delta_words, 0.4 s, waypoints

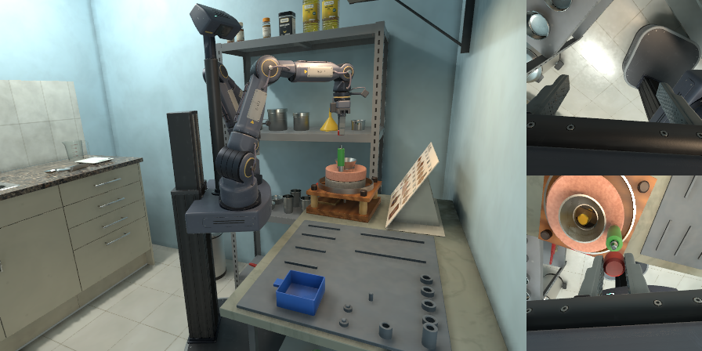R 305 156 1238, -1 100 0, -8 0 -100, 25. L -61 293 1658, 0 100 0, 29 0 -96, 110. Base. Camera 503, -1 25 97, 100 5 0

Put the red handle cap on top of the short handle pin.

R right 1 down 21 tipaway 0 close 24 L tipaway 0 B500500500
